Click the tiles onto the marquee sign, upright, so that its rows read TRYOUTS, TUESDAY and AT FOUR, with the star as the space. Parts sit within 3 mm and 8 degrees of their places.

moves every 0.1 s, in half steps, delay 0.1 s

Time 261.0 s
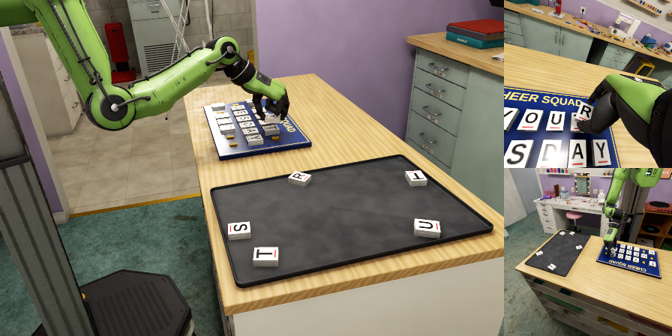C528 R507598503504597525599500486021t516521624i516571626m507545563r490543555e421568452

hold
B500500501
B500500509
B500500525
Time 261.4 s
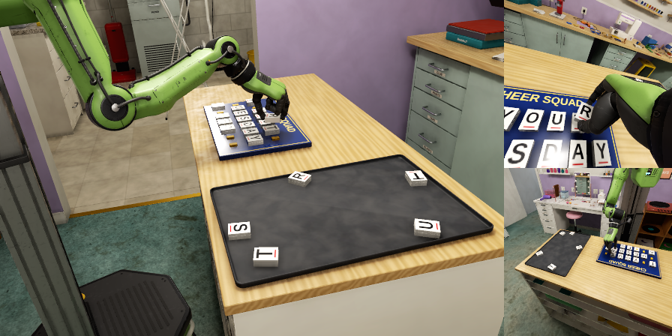C528 R507598504504597525599500486021t516521624i516571626m507545563r490544556e422568453

R499500503 B500500543
R500500504 B500500556
B500500564
B500500567
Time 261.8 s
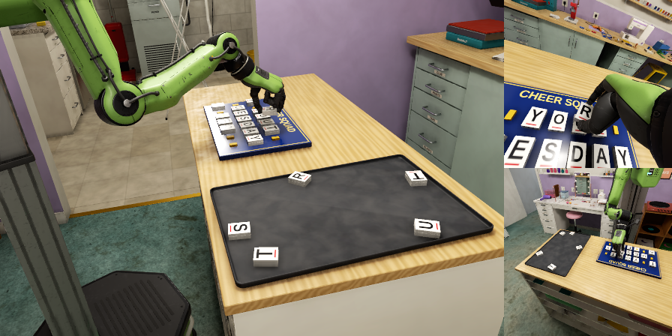C528 R505598520501597525600500497021t516521624i516571626m507545563r490544556e425568459

Rt500517496 B500500564
B500500555
B500500542
B500500526
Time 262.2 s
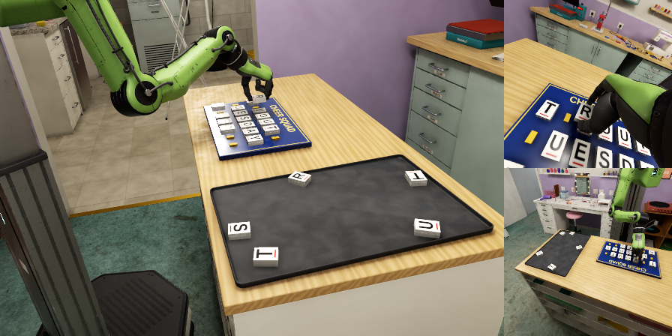C528 R496598548496597524598500518021t516522624i516571626m507545563r490544556e431568474

B500500510
R500500498
hold
hold
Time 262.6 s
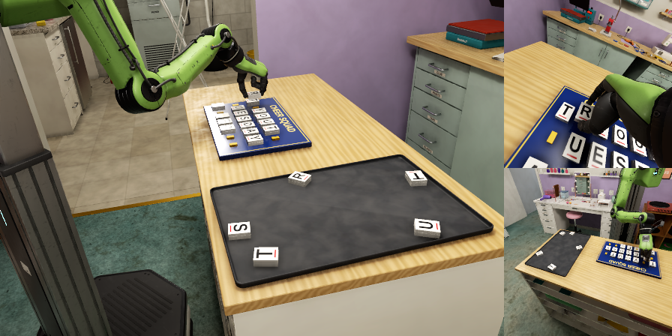C528 R494598553495597524598500521021t516522624i516571626m507545563r490544556e431568475

hold
R501516498
R504530493
R505532495502500500500
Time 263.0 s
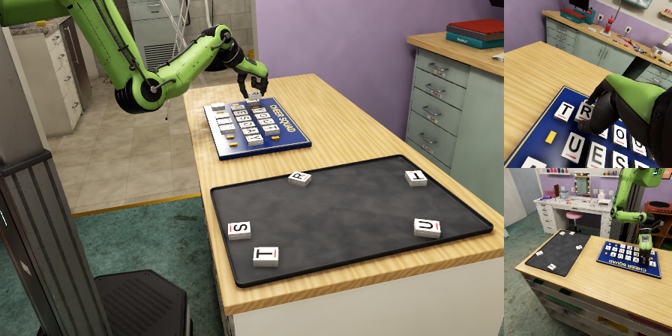C528 R495599552495597524598500521021t516522624i516571626m507545563r490544556e431568475

R501524498
R500516500
R500512500t501513497i501487497
R500510500t500504499i500495499
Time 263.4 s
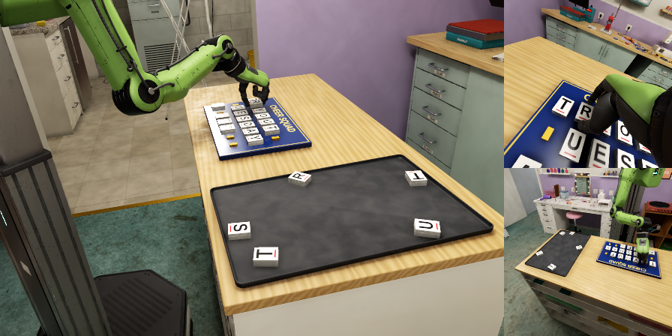C528 R495605551495597525598500521021t516522624i516571626m507545563r490544556e430568474

R498510500500500502500t500499500i500501500
R498508500t500498500i500502500
Rt500497500i501503500
R500500498500500500500t500496500
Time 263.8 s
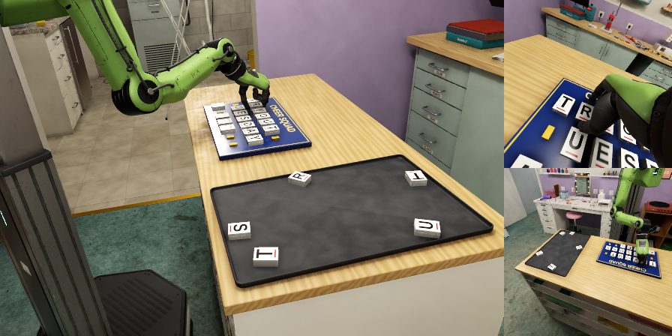C528 R495607551494597525598500521024t515521624i515574626m507545563r490544556e430568474

R500498498i500502500
R500486500t500495500i500501500
R498474499t500494500
R487474499499502502500m500500501
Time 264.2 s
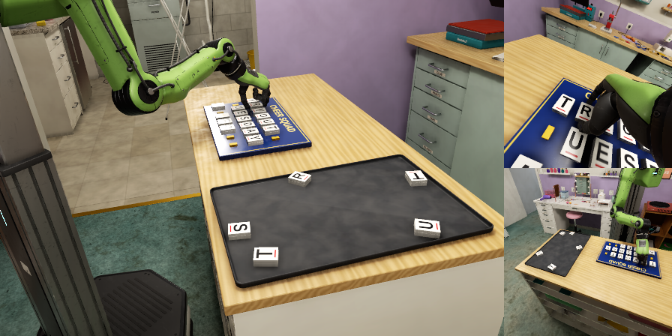C528 R495606551494597525598500520026t515519624i516576626m507545563r490544556e430568474

R477484497498502507500t500500501m500499504r500498504
R468494497498502509500m500499506r500497506
R468504495496502509500t500502500m500500506r500497507
R476518496496502509500i499500500m500500506r500499506
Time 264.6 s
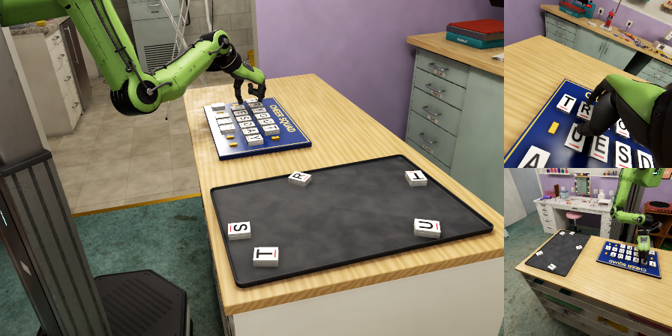C528 R491602551491597524598504519029t515516625i516576626m507544566r490541559e429568474

R485530496496502509500m499500505r500500504
R488540493494502510500t499501500
R485552491490502511500m500500502r500500501
R485552491
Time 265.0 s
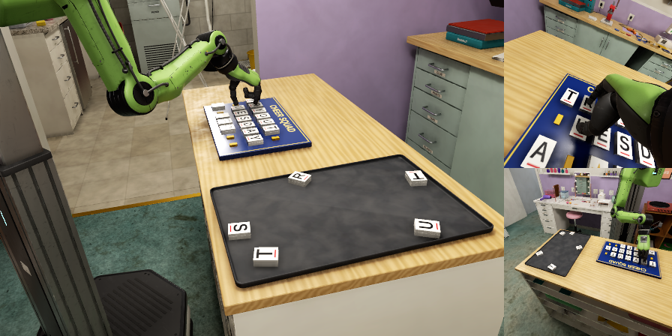C528 R488603550489597523598507518028t515517624i515578625m506544573r490540565e427569474

R488548493i499497500
R493528498496500507500i498496500
R499502502499500502500
R499478506500502502500
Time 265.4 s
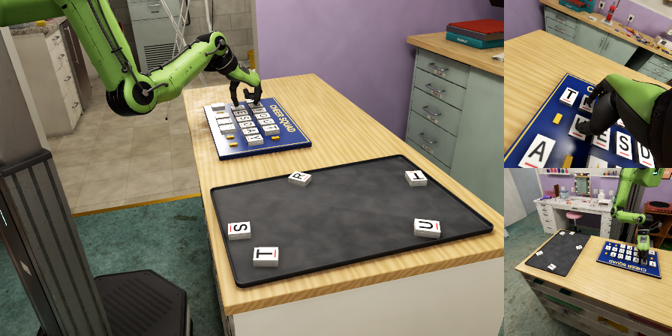C528 R488603550489597523598507518027t515518624i517577625m506544574r490540565e427569474

R499456506500502500500i498498501
R498462507i500501500
hold
R499500502r500500501
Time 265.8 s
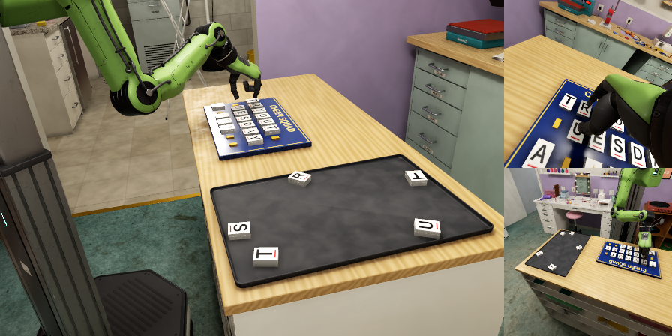C528 R488597550490597523598506518026t515518624i514575626m507544574r490540565e429568474

hold
hold
R498500500
hold
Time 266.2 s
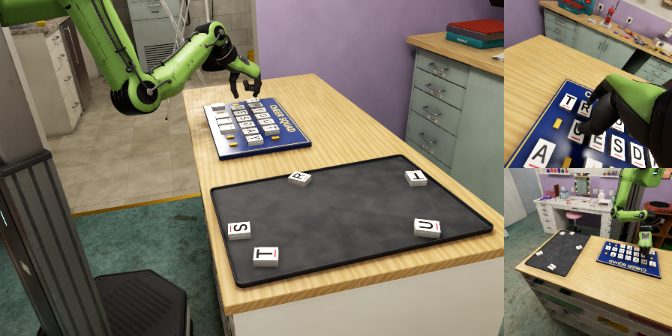C528 R488597550489597523598507518027t515518624i515576625m507544574r490540566e429568475

hold
hold
hold
B500500492
B500500477
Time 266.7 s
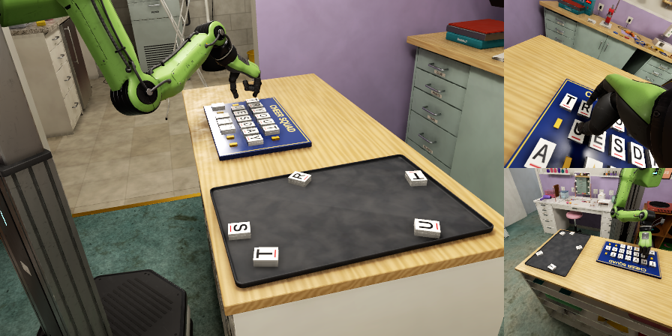C528 R488597550489597523598507518027t515518624i515576625m507544574r490540566e429568475

B500500460
B500500447
R501500497 B500500437
B500500431
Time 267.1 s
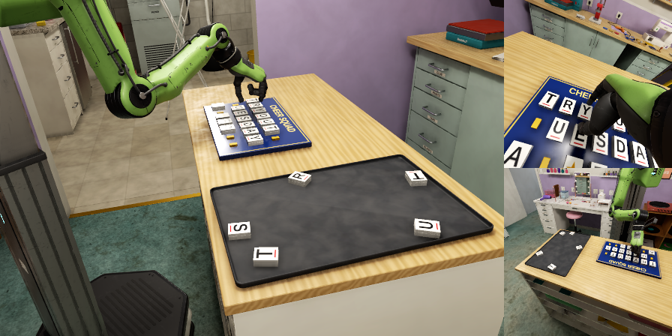C528 R494597534492597524600507505027t515518624i515576625m507544574r490540566e425568465

B500500429
B500500432
B500500439
B500500450
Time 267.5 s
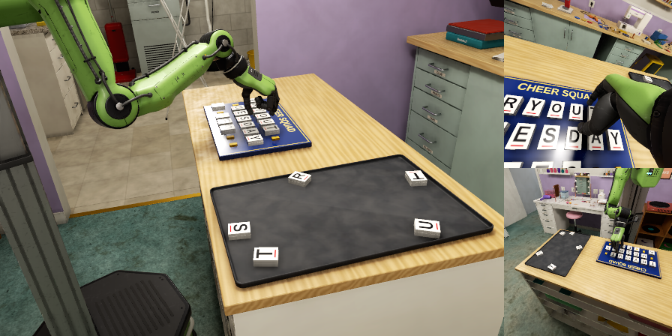C528 R500597509497597525599506487027t515518624i515576625m507544574r490540566e420568455

B500500464
B500500480
R500500503
hold
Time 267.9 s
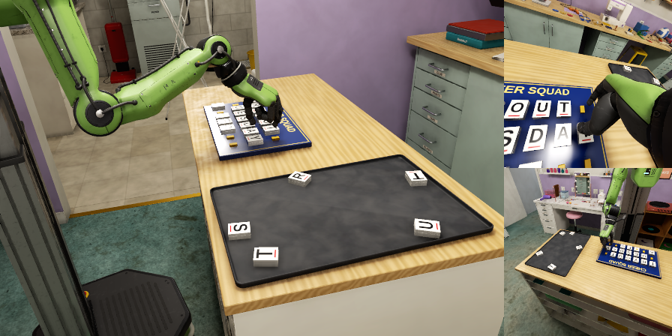C528 R501597492500597525597506475027t515518624i515576625m507544574r490540566e415568448

hold
hold
hold
R497504464502516499500t500502500i500498500
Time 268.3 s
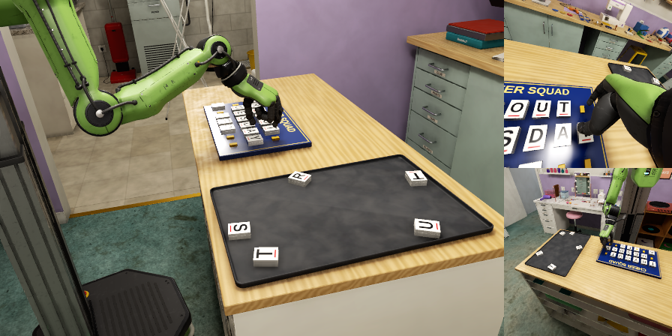C528 R501597493500597525597507476027t515518624i515576625m507544574r490540566e415568449

R496510430504530499500t501505499i501496500r500500499
R498508413503536498500t500502500i500498500r501500500
R498502410505536496500t501506499i501495499r500500499
R498498410503536495500t500499500i500501500r500500501
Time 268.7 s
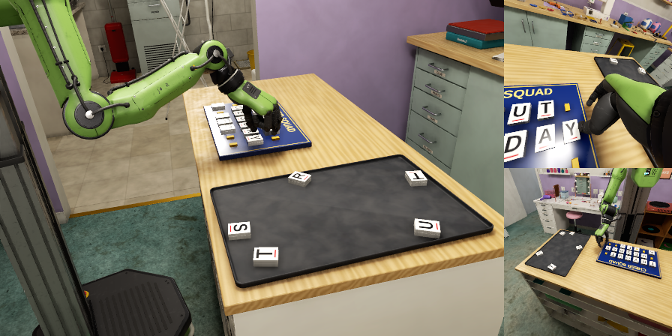C528 R501598479507596527590506456022t515521624i515573625m507544574r490540566e413565434

R495498410502536493500
R491498408502536493500
R487498403501536494500
R486498401499536493500r500500499
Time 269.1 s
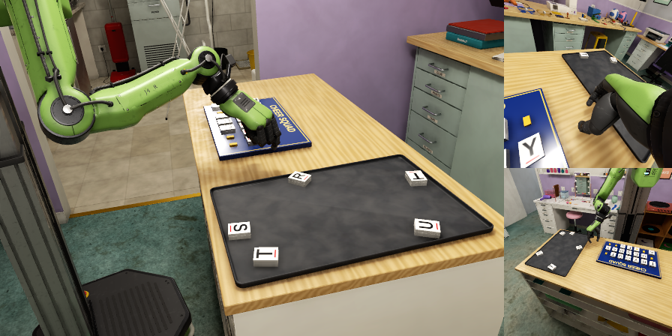C528 R499598459518595526575503434023t515521624i515574625m507544574r490540567e411557416

R483498401499536493500
R480500404499536493500
R477500406498536491500
R474498411500534490500
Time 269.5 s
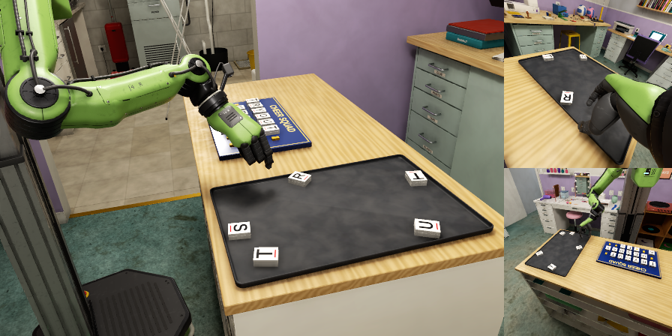C528 R496598440528594520558500418023t515520624i515574625m507544574r490540566e410547404

R473498417500532490500
R471498421500532490500
R468498421499532488500
R467500422500532487500
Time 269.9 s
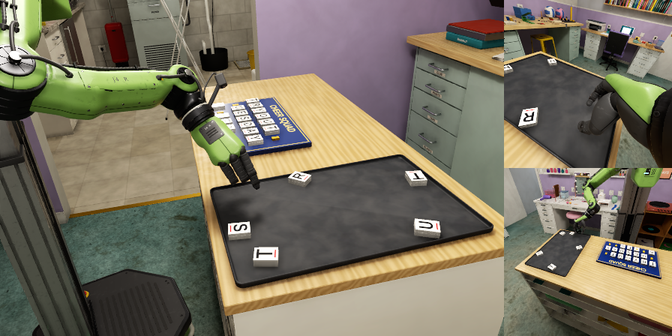C528 R491598422539591512536497407023t515520624i515574625m507544574r490540566e410533393

R464500424500530487500
R460500430500528487500
R460502440501526489500
R474502464499516493500
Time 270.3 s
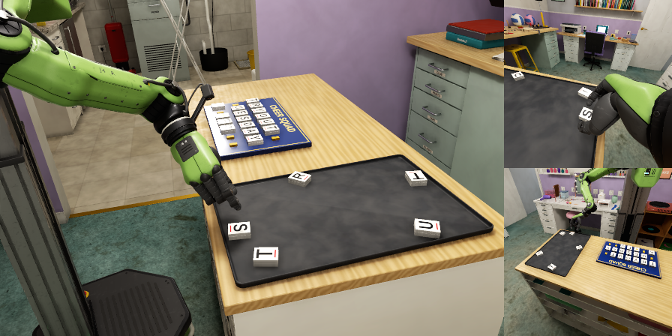C528 R483598403550587501512495401023t515520624i515574625m507544574r490540566e412517385

R490500487
R500500500500502500500
hold
hold
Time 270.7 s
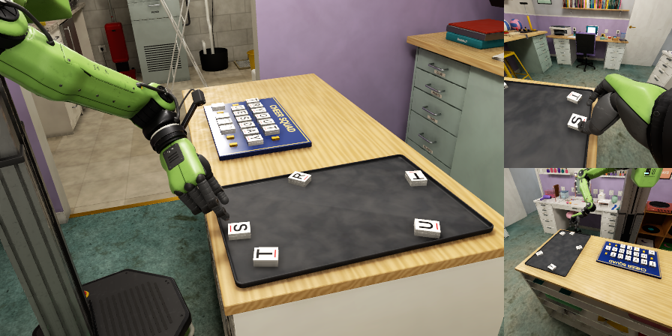C528 R481598400552585499507494400023t515520624i515574625m507544574r490540566e412516384

hold
hold
R500500500
R499500498
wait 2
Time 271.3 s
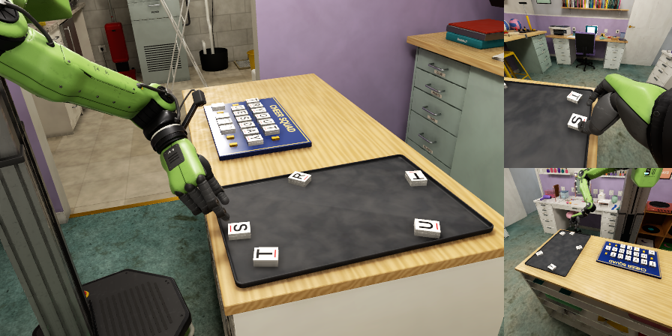C528 R480598400552585499507494400023t515520624i515574625m507544574r490540566e412516384

hold
R516512500501500502500
R528526501502500503500
R526534500504500505500
R518534501504500505500
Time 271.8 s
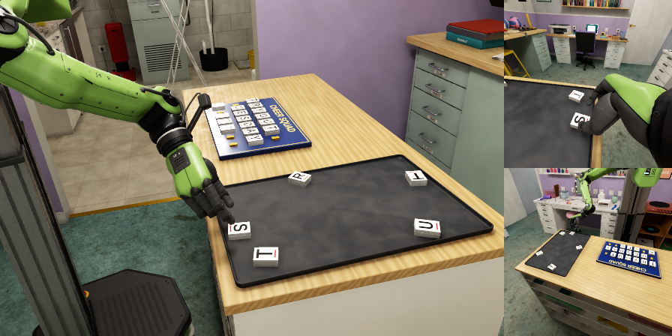C528 R483601400551586500507495400023t515520624i515574625m507544574r490540566e410521386

R508530501504500505500
R503526500504500505500t500503500i500497500
R499522498t500504500i500496500
R500518500502500503500
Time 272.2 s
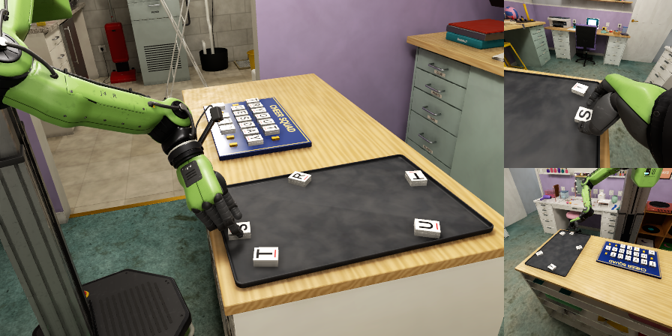C528 R486608400548588502507498400023t515521624i515573625m507544574r490540566e408530390

R500510500t500503500i500496500
R500504500t500503500
Rt500499500i500501500
Rt499504499i500495499
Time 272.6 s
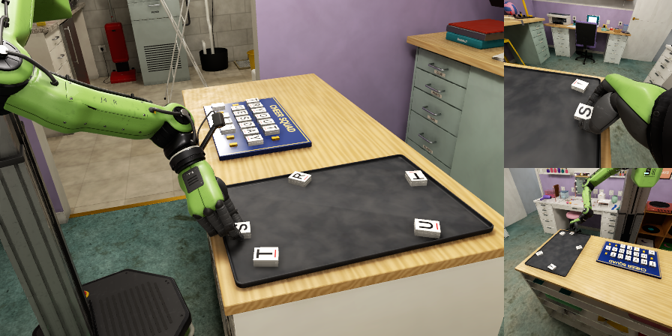C528 R486610400546589503507500400017t516525624i515570625m507544574r490540566e407532391

R502494499499502498500t499510498i501489498m500500497r500500497
R500484500t500515496i502484496
R500470500496500495500t501512497i502488497m500500497r500500497
R498458501495498494500t501508498i501492498m500500497r500500497
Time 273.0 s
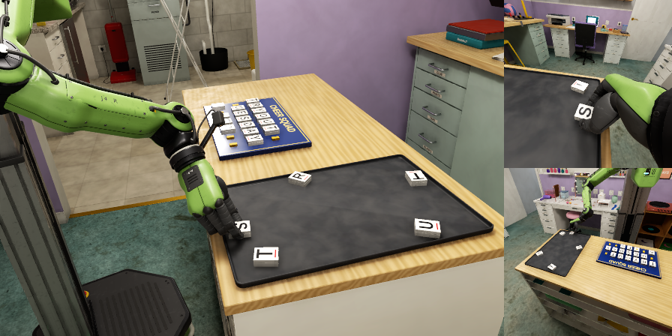C528 R486608400547588502506499400015t515526624i516568625m507544571r490540563e408529390

R498452501492498493500t501506499i500494499m500500497
R498452501492498493500m500500497r500500497
R498470501m500500497r500501497
R498490501499500498500m500500497
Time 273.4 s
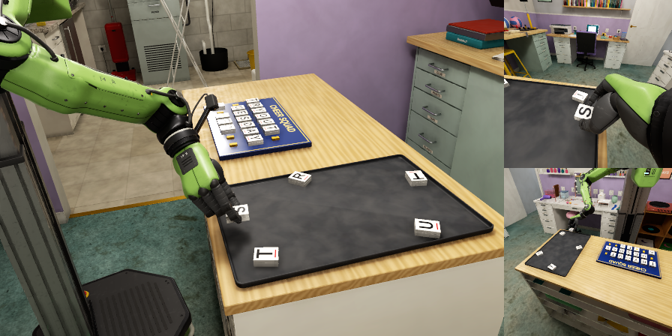C528 R486599400551586499508494400016t515525624i515568625m507544568r490540560e411521386

R500498500
Rm500501498r500501498
hold
hold
B500500503
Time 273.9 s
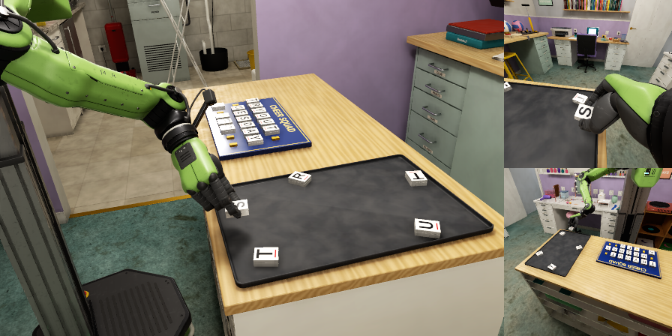C528 R486598400552585498508493401016t515526624i515568625m507545564r490542557e412520386

B500500512
B500500525
R502500503 B500500539
B500500551
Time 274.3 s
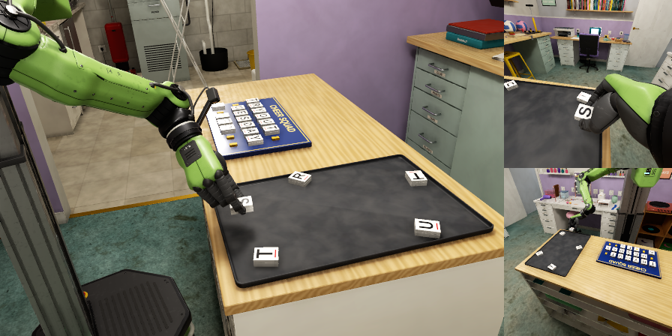C528 R488598404552585500511493401016t515526624i515568625m507545564r490542556e416520388

B500500561
R499500503 B500500568
B500500573
B500500575
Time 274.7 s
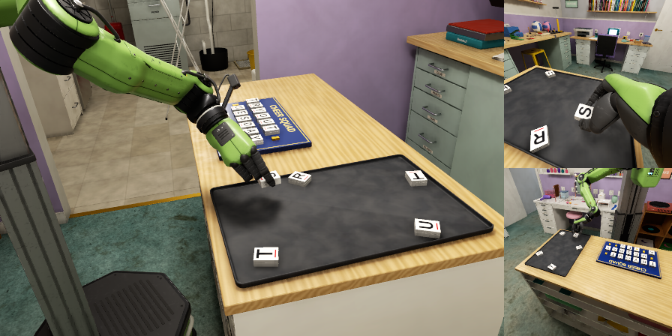C528 R504598432551585510531493405016t515526624i515568625m507545564r490542556e438521403

R501498502 B500500576
B500500575
B500500570
B500500563
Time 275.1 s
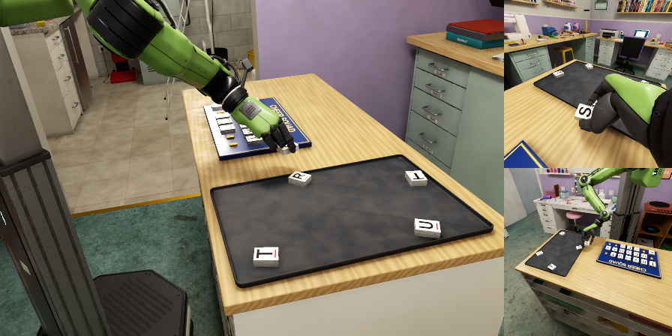C528 R513598462548585520549493413016t515526624i515568625m507545564r490542556e452521418

R498500498 B500500554
B500500543
B500500531
R500500498 B500500518
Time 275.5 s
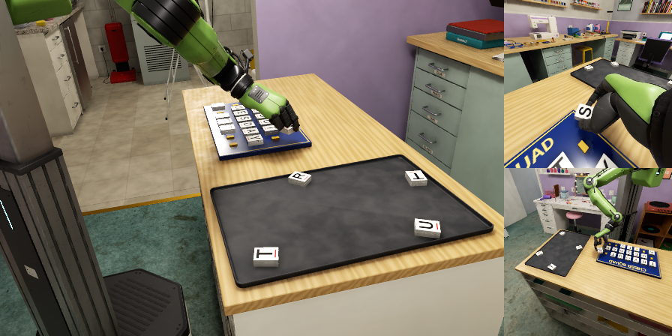C528 R516598487544585528562493422016t515526624i515568625m507545564r490542556e463521434

R500500496
hold
hold
hold
